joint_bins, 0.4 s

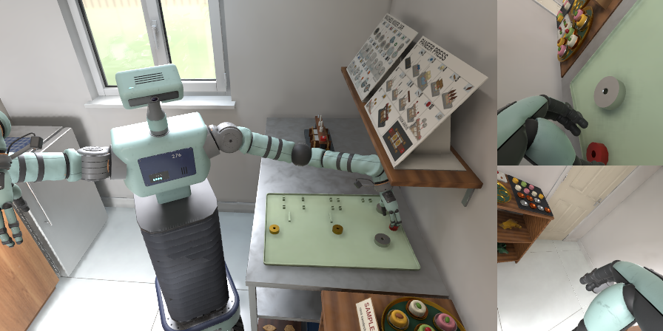R joints 113 92 -58 100 136 -117 76, 455 -325 437, 0 0 -100, 100 0 0, 81, tips 13 -10 103, 18 89 104, 3 90 105. L joints 23 66 18 53 90 -77 -27, 469 705 52, 2 23 -97, -99 13 1, 44, tips 13 -11 105, 21 -67 106, 6 -67 105. Torso joints 234. Base. Camera 1053 -39 874, -77 28 -57, 37 93 -4

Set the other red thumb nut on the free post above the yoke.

128 128 128 128 128 128 128 255 128 128 128 128 128 128 128 128 128 155 126 121 86 123 135 99 138 128 128 128 128 128 128 128 128 128 128 128 128 128
